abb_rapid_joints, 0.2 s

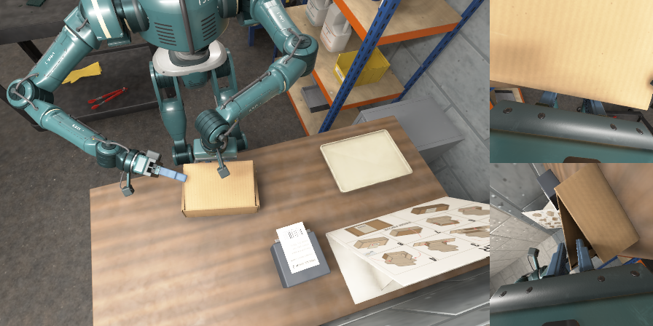R joints 47 58 -64 105 -50 18 -137, 517 -113 951, 48 85 -22, -39 -2 -92, 20. L joints 92 9 -95 74 95 -87 54, 492 -5 931, -4 1 -100, -20 -98 0, 40. Torso joints 373. Base. Camera 841 -37 1623, -43 14 -89, 27 96 2
T_ROB_R: MoveAbsJ [47.4,57.7,-64.1,105.2,-50.0,18.3,-137.3], vmax, fine, tool0;
T_ROB_R: g_MoveTo 19.9;
T_ROB_L: MoveAbsJ [92.2,8.8,-95.1,74.5,95.3,-87.4,53.8], vmax, fine, tool0;
T_ROB_L: g_MoveTo 40.1;
Set_torso [373.0];
Set_base [0.0,0.0,0.0];

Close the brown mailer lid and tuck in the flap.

T_ROB_R: MoveAbsJ [42.4,60.7,-57.8,104.7,-45.6,23.1,-142.2], vmax, fine, tool0;
T_ROB_R: g_MoveTo 19.7;
T_ROB_L: MoveAbsJ [91.3,8.7,-95.6,73.8,95.0,-86.7,53.5], vmax, fine, tool0;
T_ROB_L: g_MoveTo 40.2;
Set_base [-0.1,-0.1,0.0];
